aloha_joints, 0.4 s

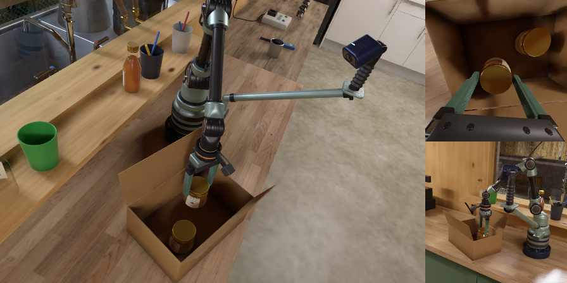R joints -30 9 125 44 150, 297 170 1031, 3 1 -100, 86 -51 1, 73. Camera 857 298 1762, -71 -16 -69, -39 90 20
[-0.520, 0.149, 2.190, 0.773, 2.627, 0.91]

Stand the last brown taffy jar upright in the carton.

[-0.519, 0.289, 2.217, 0.605, 2.626, 0.85]
